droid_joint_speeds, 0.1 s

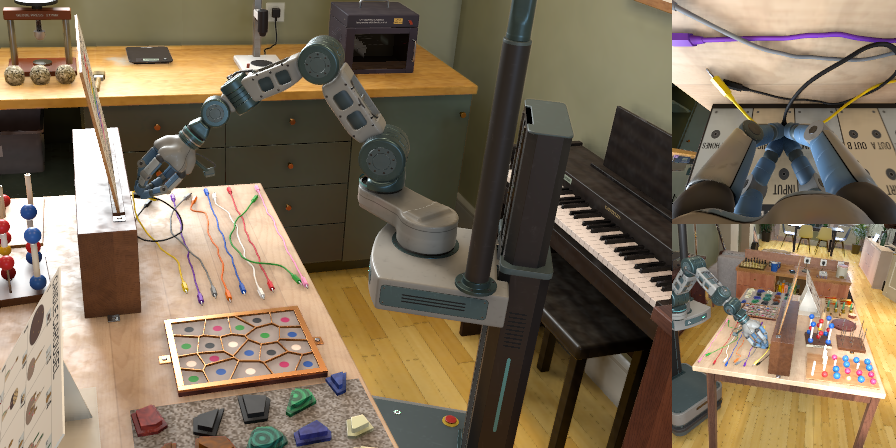R joints 41 -41 31 98 -18 12 -62, 752 -8 82, 61 30 -74, 15 87 48, 0, tips 0 -11 159, 11 0 160, 0 7 158, -9 0 158. Torso joints 553. Base. Camera 37 1670 925, 12 -88 -45, -98 -17 7

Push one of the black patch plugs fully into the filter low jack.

[-0.25, 0.20, 0.06, -0.38, 0.19, 0.99, 0.06, 1.00, 0.000, 0.000, 0.000, 0.004, 0.000, 0.010, 0.000, 0.000, 0.000, -0.005, 0.000, 0.010, -0.001, 0.000, 0.000, 0.00]
